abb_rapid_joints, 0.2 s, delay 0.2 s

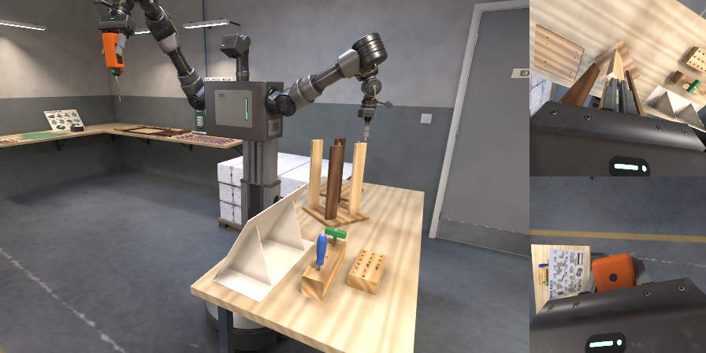R joints 148 6 -125 59 -74 48 127, 613 -142 736, 42 12 -90, 27 -96 0, 42. L joints 159 59 22 126 73 23 -17, -130 563 421, -1 1 -100, 98 20 -1, 6. Torso joints 879. Base. Camera 1263 842 636, -82 -48 -30, -51 86 1
T_ROB_R: MoveAbsJ [147.9,5.6,-125.4,59.2,-74.4,48.2,127.4], vmax, fine, tool0;
T_ROB_R: g_MoveTo 41.8;
T_ROB_L: MoveAbsJ [159.1,58.8,22.2,126.3,73.0,23.3,-16.7], vmax, fine, tool0;
T_ROB_L: g_MoveTo 6.0;
Set_torso [879.4];
Set_base [0.0,0.0,0.0];

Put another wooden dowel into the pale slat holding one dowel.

T_ROB_R: MoveAbsJ [148.0,5.5,-125.4,59.2,-74.4,48.2,127.4], vmax, fine, tool0;
T_ROB_R: g_MoveTo 31.8;
T_ROB_L: MoveAbsJ [162.4,58.9,18.1,126.3,73.0,24.5,-18.0], vmax, fine, tool0;
T_ROB_L: g_MoveTo 0.0;
Set_base [-0.2,0.0,0.0];
